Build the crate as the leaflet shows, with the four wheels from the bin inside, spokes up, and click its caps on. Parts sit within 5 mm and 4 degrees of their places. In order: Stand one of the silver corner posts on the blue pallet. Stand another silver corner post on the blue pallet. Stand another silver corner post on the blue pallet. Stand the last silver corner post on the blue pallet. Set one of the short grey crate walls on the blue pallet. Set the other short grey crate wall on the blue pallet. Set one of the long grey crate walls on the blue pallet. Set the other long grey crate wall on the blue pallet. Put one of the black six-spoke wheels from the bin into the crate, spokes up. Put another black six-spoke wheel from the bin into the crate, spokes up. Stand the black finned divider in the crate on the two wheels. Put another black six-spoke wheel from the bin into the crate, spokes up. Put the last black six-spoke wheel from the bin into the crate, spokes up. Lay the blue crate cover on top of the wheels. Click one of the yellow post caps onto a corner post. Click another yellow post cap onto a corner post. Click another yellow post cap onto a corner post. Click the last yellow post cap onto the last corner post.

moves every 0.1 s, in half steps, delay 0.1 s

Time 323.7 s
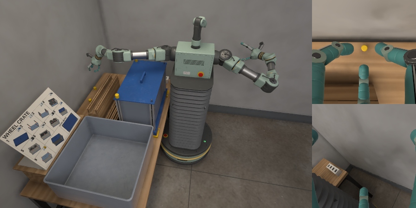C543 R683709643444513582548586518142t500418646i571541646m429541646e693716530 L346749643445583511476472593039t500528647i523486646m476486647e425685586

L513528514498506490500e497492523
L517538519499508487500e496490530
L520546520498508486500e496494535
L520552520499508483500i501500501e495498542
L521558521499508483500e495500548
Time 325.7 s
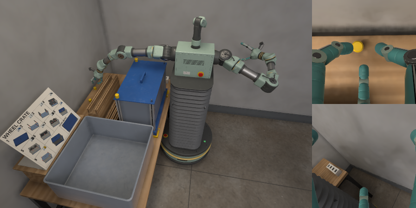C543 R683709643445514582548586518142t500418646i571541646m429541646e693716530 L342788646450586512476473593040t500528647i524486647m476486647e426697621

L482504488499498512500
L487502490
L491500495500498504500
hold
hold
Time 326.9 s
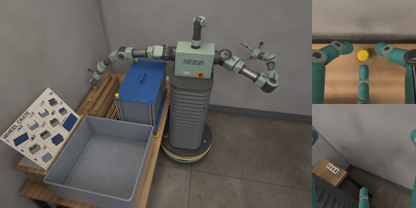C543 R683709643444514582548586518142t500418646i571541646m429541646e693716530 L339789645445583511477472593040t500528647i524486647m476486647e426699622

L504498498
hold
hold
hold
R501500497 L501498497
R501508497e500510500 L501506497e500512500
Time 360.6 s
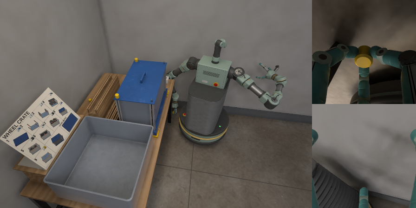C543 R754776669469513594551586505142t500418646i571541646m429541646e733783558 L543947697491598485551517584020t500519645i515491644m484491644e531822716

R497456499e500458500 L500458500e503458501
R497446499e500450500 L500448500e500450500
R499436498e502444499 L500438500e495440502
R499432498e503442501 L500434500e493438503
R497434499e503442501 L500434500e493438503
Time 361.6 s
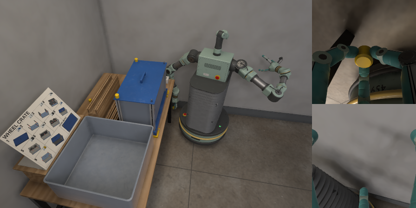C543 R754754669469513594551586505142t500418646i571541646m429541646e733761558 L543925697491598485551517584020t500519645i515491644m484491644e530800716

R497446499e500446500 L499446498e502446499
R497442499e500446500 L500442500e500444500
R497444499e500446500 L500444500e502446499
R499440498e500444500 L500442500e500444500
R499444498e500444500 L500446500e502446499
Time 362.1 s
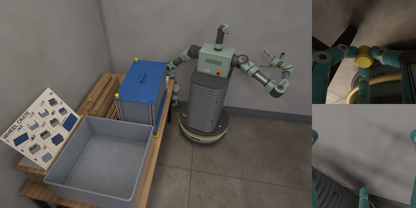C543 R754742669469513594551586505142t500418646i571541646m429541646e733750558 L543913697491598485551517584020t500519645i515491644m484491644e530788716

R499442498e500444500 L500444500e500446500
R497444499e500446500 L500446500e502448499
R497444499e500446500 L500444500e500446500
R497444499e500446500 L500444500e500446500
R497444499e500446500 L500444500e500446500
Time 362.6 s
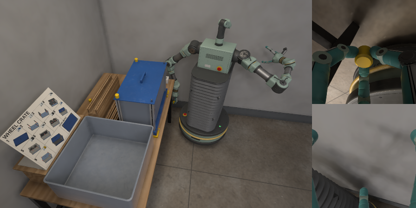C543 R754731669469513594551586505142t500418646i571541646m429541646e733738558 L543902697491598485551517584020t500519645i515491644m484491644e530777716

R499444498e500446500 L499446498e502448499
R499444498e500446500 L499446498e502446499
R499444498e500446500 L499446498e502448499
R497444499e500446500 L500444500e500446500
R497442499e500446500 L500444500e500446500
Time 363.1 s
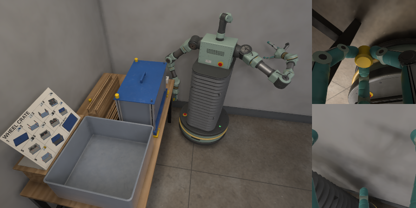C543 R754720669469513594551586505142t500418646i571541646m429541646e733727558 L543891697491598485551517584020t500519645i515491644m484491644e530766716

R497444499e500446500 L500446500e500446500
R497448499e500450500 L498450501e504450498
R497456499e498452501 L498458501e509456496
R499466498e498464501 L499468498e509468496
R499478498e498476501 L499480498e505480498
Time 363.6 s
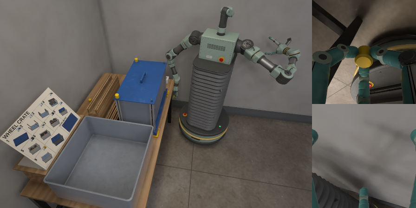C543 R754710669469513594551586505142t500418646i571541646m429541646e733717558 L543881697491598485551517584020t500519645i515491644m484491644e531756716

hold
hold
hold
L462486519503500501500
L425474538506500504500
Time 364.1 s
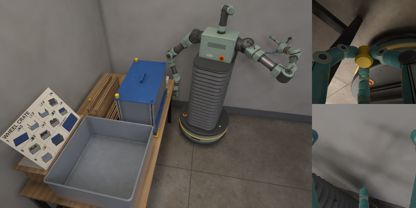C543 R754709669469513594551586505142t500418646i571541646m429541646e733716558 L542880697491598485551517584020t500519645i515491644m484491644e531755716

L394464552511500504500
L388458554511498504500
L387454551511498504500t500475486i471518478m530516478
L387448551511498504500
L390444547509500505500
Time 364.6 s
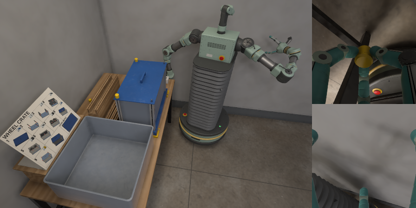C543 R754709669469513594551586505142t500418646i571541646m429541646e733716558 L520872708487599492550513586020t500519645i516491644m485491644e520744717

L389440545509500505500
L392438544509502505500
L393434539509500505500
L394430538507502506500
L395426536507500506500
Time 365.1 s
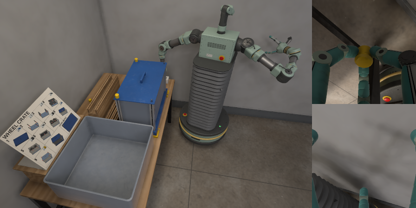C543 R754709669469513594551586505142t500418646i571541646m429541646e733716558 L497859717484599498550510586020t500519645i516491644m485491644e511731718

L397422535506502504500t500476486i471517479m529517479
L400418531506500504500
L403414528505502506500
L410416525505502506500
L437438515
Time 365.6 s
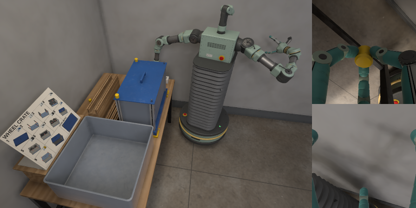C543 R754709669469513594551586505142t500418646i571541646m429541646e733716558 L478845724480598502550508586020t500519645i516491644m485491644e506720718

L464466507
Lt500475486i470517478
hold
hold
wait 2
L502498499
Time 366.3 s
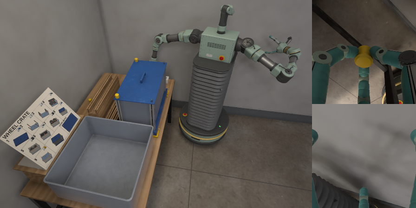C543 R754709669469513594551586505142t500418646i571541646m429541646e733716558 L472839725479598503551508586020t500519645i516491644m484491644e504714718

L504498498
hold
hold
Lt500476486i471516479m529517479
hold
hold
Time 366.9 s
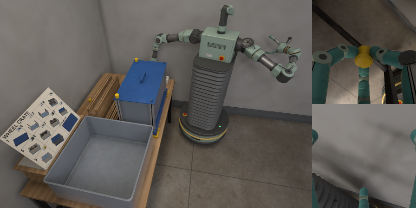C543 R754709669469513594551586505142t500418646i571541646m429541646e733716558 L472839725479598503551508586020t500519645i515491644m484491644e504714718

L471466504501500502500
L441436509502498504500
L416410513503500507500
L414402512503500507500
L417398511503502507500
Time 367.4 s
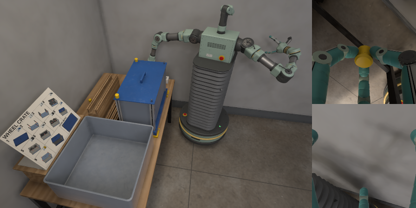C543 R754709669469513594551586505142t500418646i571541646m429541646e733716558 L463829727477597504550509586020t500519645i515491644m484491644e501705717

L418394508502500505500
L423392504501500506500
Re500500500 L424390501501500506500e484426474
L428388501500500509500
L432386500501500508500
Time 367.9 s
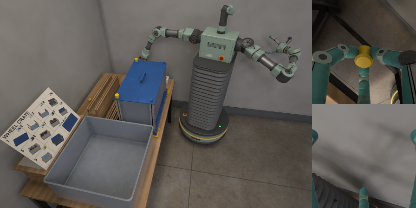C543 R754709669469513594551586505142t500418646i571541646m429541646e733716558 L446808729472596505550510586020t500519645i515491644m484491644e498690713

L434384494500500509500
L438382493500500509500
L443380490499500507500
L447378489499500507500
L450376485499498507500
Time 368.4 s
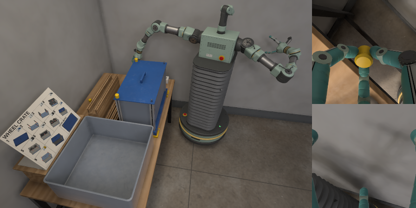C543 R754709669469513594551586505142t500418646i571541646m429541646e733716558 L433784728466594505550513586020t500519645i515491644m484491644e497674708

L451376484500498509500
L456376480498498510500
L460376479498498510500
L465374476497498508500
L467372475497496508500
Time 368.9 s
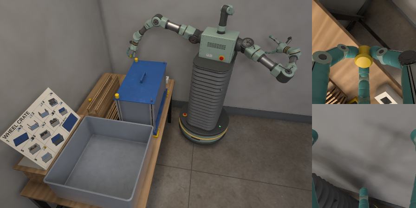C543 R754709669469513594551586505142t500418646i571541646m429541646e733716558 L423758724460592503547517586020t500519645i515491644m484491644e499660704

L472370471497496508500
L475370468498494510500
L478370466498494510500
L483378466498494510500
L489412476
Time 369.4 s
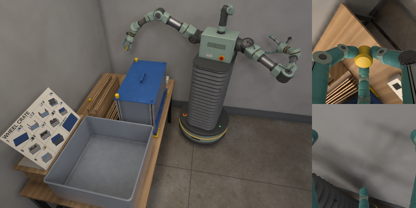C543 R754709669469513594551586505142t500418646i571541646m429541646e733716558 L417732718454589500543522587020t500519645i515491644m484491644e504646700

L496452486
hold
hold
hold
R500494500 L500492500
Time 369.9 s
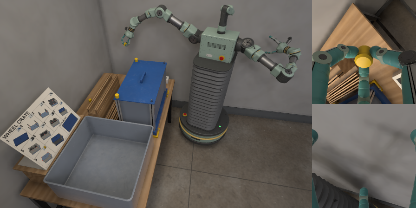C543 R754709669469513594551586505142t500418646i571541646m429541646e733716558 L416724716453588499542523588020t500519645i515491644m484491644e506643699

R501482497e500482500 L499480498e501484506
R501464497e500464500 L499460498e502464505
R501444497e500448500 L499444498e502448504
R500436500e502442499 L502436499t500475486i471517478e502440499
R500436500e503442501 L502436499e502442499
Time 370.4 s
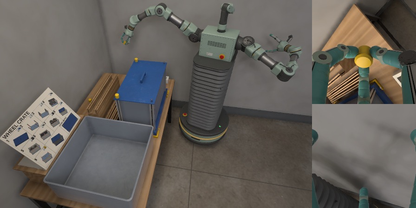C543 R754703669469513594551586505142t500418646i571541646m429541646e733709558 L416717716453588499542523588020t500519645i515491644m484491644e506636699

R500444500e500446500 L502444499e500446500
R501462497e497456499 L502460499e496456502
hold
L499494498
L499500498
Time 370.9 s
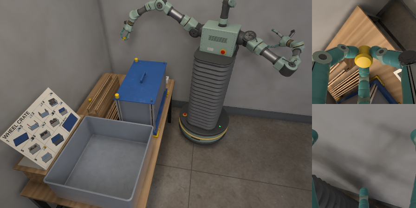C543 R754694669469513594551586505142t500418646i571541646m429541646e733701558 L416709716453588499542523588020t500519645i515491644m484491644e506628699

hold
hold
hold
R500498500 B498500500
B493502502
B485504505
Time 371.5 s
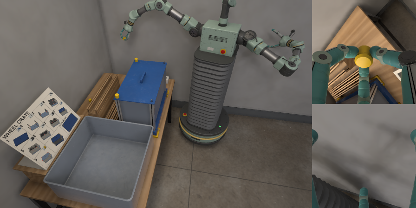C543 R754694669469514594551586505142t500418646i571541646m429541646e732701557 L416709716453588499542523588020t500519645i515491644m484491644e505628698

B476505507
B467507509
B459509511
L498498495 B452510514
B446511515
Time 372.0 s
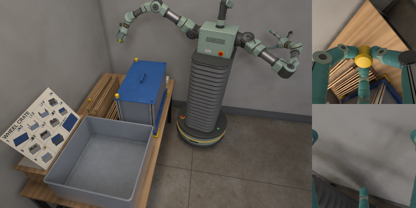C543 R742694660466513593551586506142t500418646i571541646m429541646e723701546 L404709696453588498539523589020t500519645i515491644m484491644e491628679

B441512517
B436513518
B432514520
B430515520
B428515520
